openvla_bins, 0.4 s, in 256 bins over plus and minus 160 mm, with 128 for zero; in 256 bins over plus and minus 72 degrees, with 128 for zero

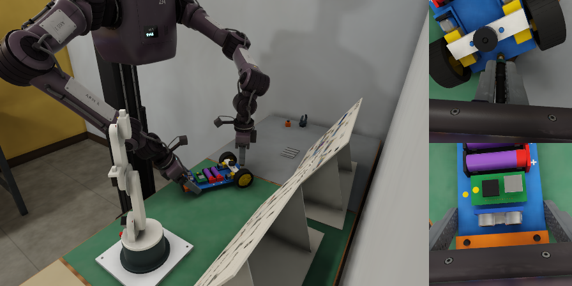R -77 131 899, 58 59 56, 38 42 -83, 99. L 99 60 941, 1 89 46, 14 -46 88, 10. Base. Camera 546, 0 -89 -45

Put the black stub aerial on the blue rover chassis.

128 128 128 128 128 128 197 126 132 130 128 128 128 0 128 128 128
